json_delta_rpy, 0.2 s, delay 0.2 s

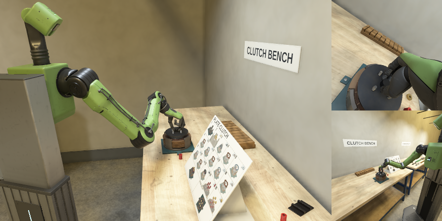R 486 -440 108, 4 -2 -100, 33 -94 3, 15, tips 15 30 124, 24 59 126, 6 60 125, -10 43 56. Base. Camera -738 -783 646, 90 30 -32, 30 -95 -5

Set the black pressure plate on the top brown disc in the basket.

{"arm": {"position": {"x": 0.0, "y": -0.3, "z": -2.3}, "grip": 0.00}}
